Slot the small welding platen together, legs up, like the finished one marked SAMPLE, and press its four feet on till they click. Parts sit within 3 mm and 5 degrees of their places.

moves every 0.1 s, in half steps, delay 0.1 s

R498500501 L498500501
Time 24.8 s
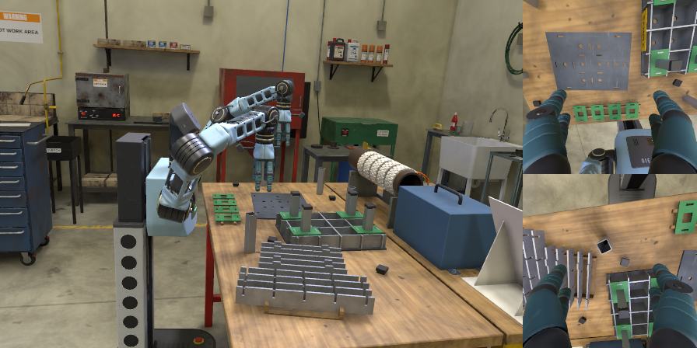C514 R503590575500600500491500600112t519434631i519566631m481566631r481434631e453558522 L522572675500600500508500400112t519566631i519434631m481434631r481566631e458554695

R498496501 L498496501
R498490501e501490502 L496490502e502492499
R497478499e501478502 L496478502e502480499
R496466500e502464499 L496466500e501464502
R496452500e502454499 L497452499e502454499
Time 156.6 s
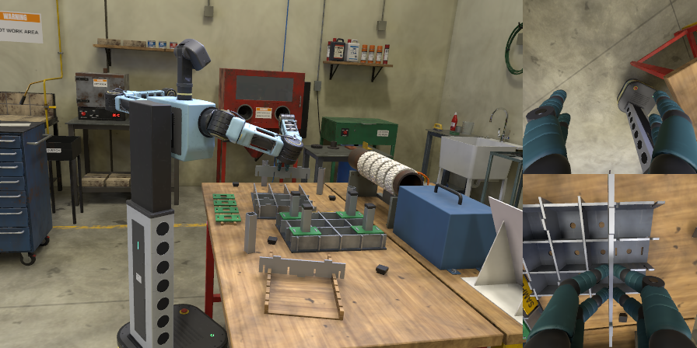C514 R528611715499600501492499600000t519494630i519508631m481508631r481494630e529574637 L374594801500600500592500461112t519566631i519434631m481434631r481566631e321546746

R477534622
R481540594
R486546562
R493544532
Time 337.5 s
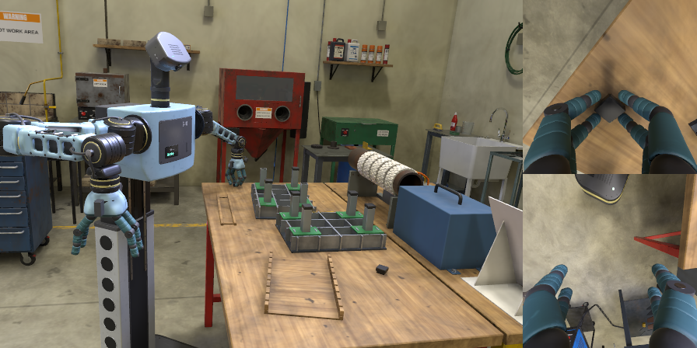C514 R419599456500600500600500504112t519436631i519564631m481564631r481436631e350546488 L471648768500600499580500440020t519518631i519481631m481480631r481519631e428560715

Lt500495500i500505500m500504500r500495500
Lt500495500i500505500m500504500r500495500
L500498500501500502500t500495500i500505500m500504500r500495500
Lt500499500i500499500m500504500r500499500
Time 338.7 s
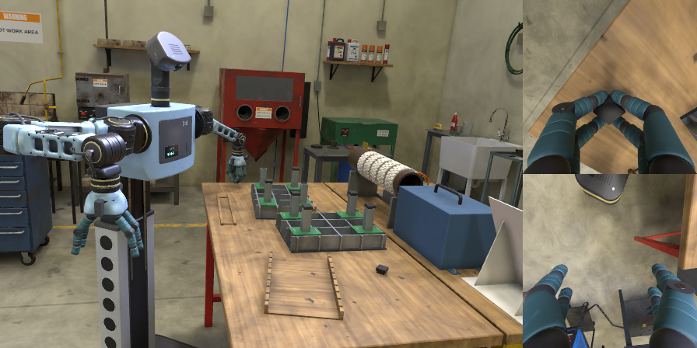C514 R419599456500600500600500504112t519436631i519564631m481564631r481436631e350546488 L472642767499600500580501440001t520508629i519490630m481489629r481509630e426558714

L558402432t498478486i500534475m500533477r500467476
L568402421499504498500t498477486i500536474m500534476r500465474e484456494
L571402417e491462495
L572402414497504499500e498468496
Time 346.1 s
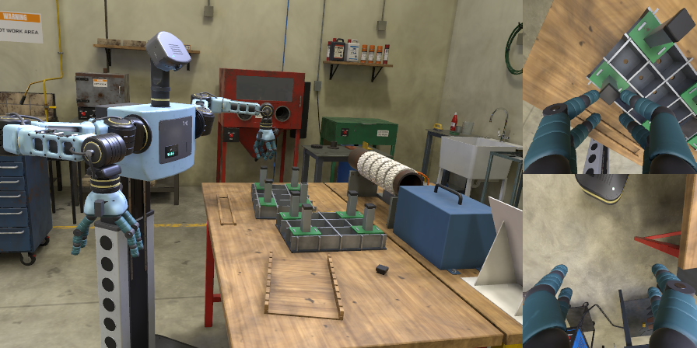C514 R419599456500600500600500504112t519436631i519564631m481564631r481436631e350546488 L507600726501600502575500434027t519521631i519478631m481479631r481521631e430542715

B510494497
B521487494
B532481491
B541475489
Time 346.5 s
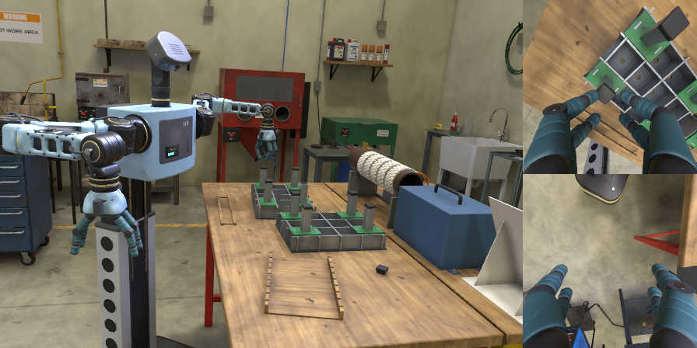C514 R419598454500600500600500503112t519436631i519564631m481564631r481436631e352546485 L509601723502600501574499433027t519521631i519478631m481479631r481521631e434542711

B549470487
B554466485
B557465483
B558465483
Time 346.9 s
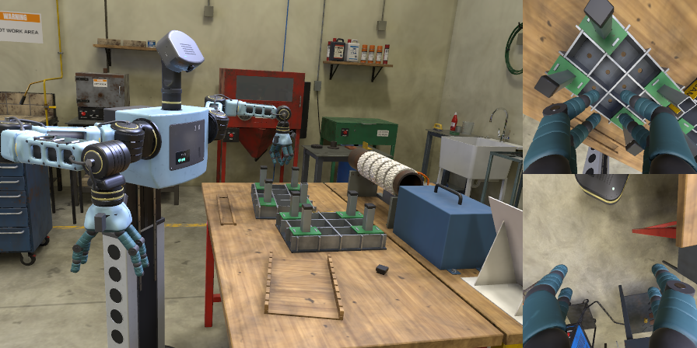C514 R428599434500600500600500500112t519436631i519564631m481564631r481436631e361546469 L528600699501600502572500430027t519521631i519478631m481479631r481521631e451542692

B556466484
B552468486
B545472487
B537477489
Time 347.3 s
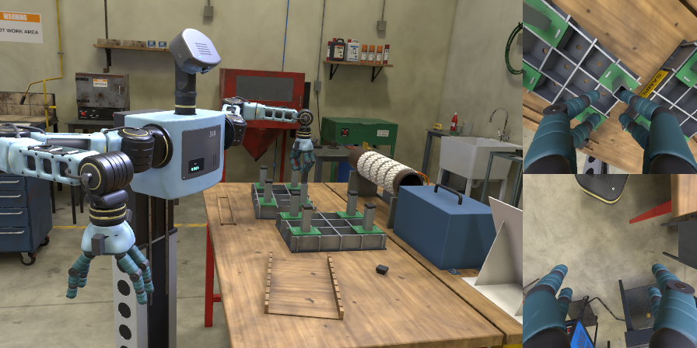C514 R437599411500600500600500495112t519436631i519564631m481564631r481436631e371546450 L549600672501600502569500427027t519521631i519478631m481479631r481521631e471542668

B527483492
B517490496
hold
hold
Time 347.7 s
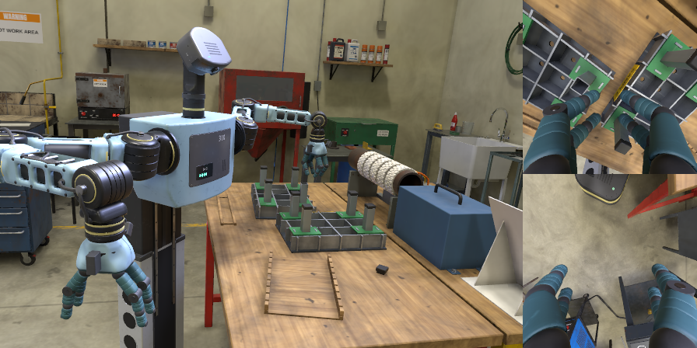C514 R441600398500600501600500493112t519436631i519564631m481564631r481436631e375546439 L559600656501600502567501426027t519521631i519478631m481479631r481521631e481542654

hold
hold
hold
hold
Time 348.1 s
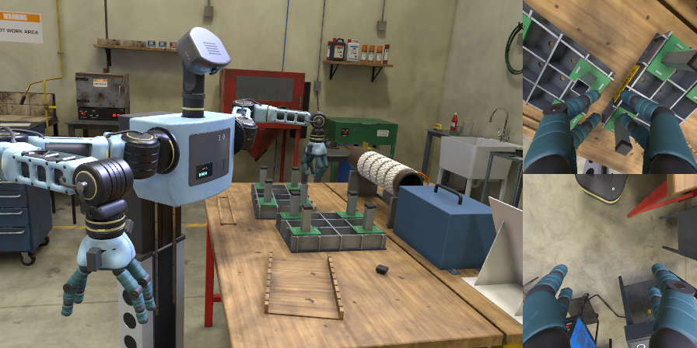C514 R440599400500600500600500493112t519436631i519564631m481564631r481436631e376546439 L558600657502600501567500426027t519521631i519478631m481479631r481521631e481542654

hold
hold
hold
L505492487500502500500
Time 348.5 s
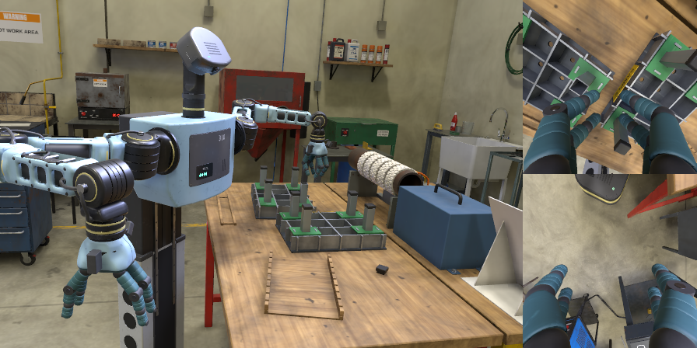C514 R441599399500600500600500493112t519436631i519564631m481564631r481436631e376546439 L558600657502600502567500426027t519521631i519478631m481479631r481521631e481542654

L512486470500504500500m500499500
L523484442500508500500
L533490420500512500500t500501500r500501500
L544496397498516501500
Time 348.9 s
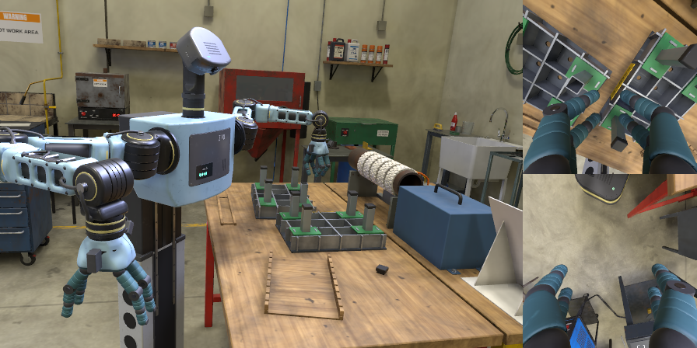C514 R441599399500600500600500493112t519436631i519564631m481564631r481436631e376546439 L560599653502600502565500424027t519521631i519478631m481479631r481521631e483542654

L549502381498518501500i500499500
L552506373498518501500
L552506368498518501500m500499500e588524489
L552508368498518501500
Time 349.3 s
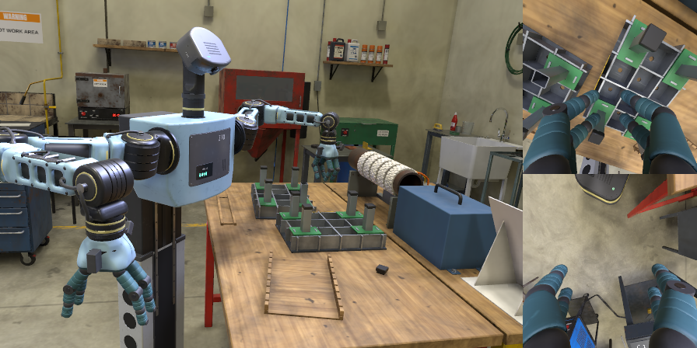C514 R441599399500600500600500493112t519436631i519564631m481564631r481436631e376546439 L567599635501600501558501419028t519522631i519478631m481478631r481522631e493543654

L554506368500520500500t500501500r500501500
L554506368500520500500
L554506368497520499500i500499500m500499500
L552506368497520499500
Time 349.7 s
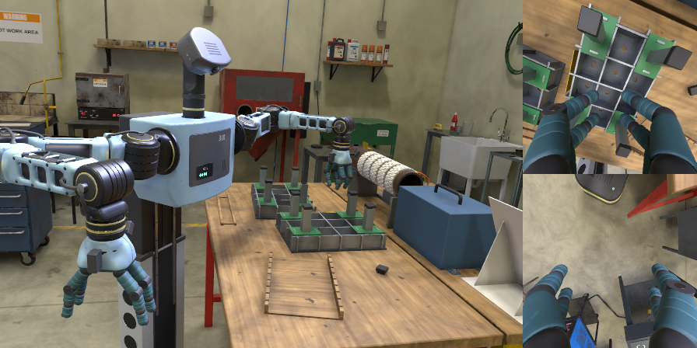C514 R441599399500600500600500493112t519436631i519564631m481564631r481436631e376546439 L577600611500600502548501412029t519523631i519478631m481478631r481523631e514549649

L553508370497520499500t500501500r500501500
L551516371499518498500
L550528374499518498500
L547548380500518500500
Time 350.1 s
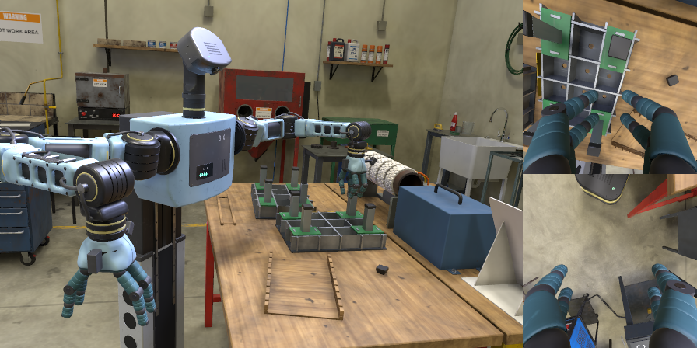C514 R441599399500600500600500493112t519436631i519564631m481564631r481436631e376546439 L585601593500600501539501408031t519524631i519477632m481477632r481523631e526553641

L544564388498516501500i500499500m500499500r500501500e572534419
L542578393497516499500e561532420
L541582396499516498500
L541584396498516496500
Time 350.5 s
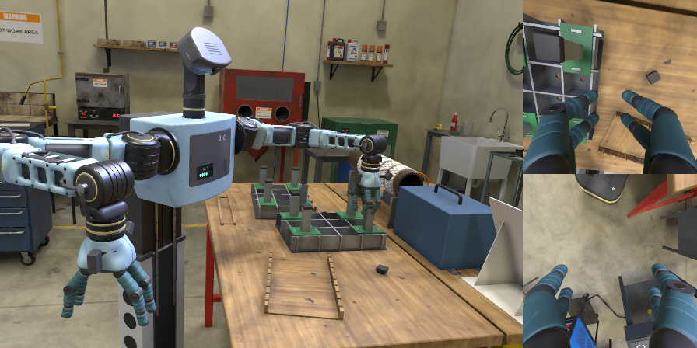C514 R441599399500600500600500493112t519436631i519564631m481564631r481436631e376546439 L593610574499600501531501405031t519524631i519476632m481476632r481524631e539559627

L540586399499516498500t500501500
L539584406499514498500
L535580416499512498500
L526574439498510496500
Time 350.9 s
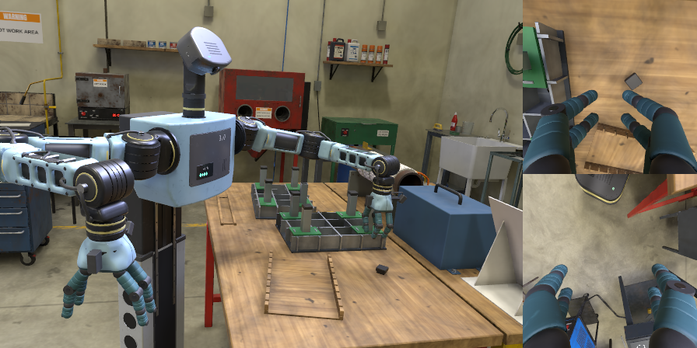C514 R441599399500600500600500493112t519436631i519564631m481564631r481436631e375546439 L599624557498600500522501403032t519524631i519476632m481476632r481524631e547565612

L516566459
L508552480
L505540491
L502526499
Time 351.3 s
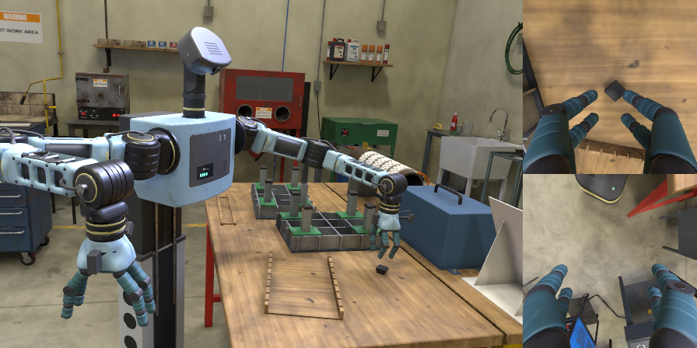C514 R441599399500600500600500493112t519436631i519564631m481564631r481436631e375546439 L603635548499600500518500402033t519525631i519476632m481476632r481524631e549570601

hold
hold
hold
hold
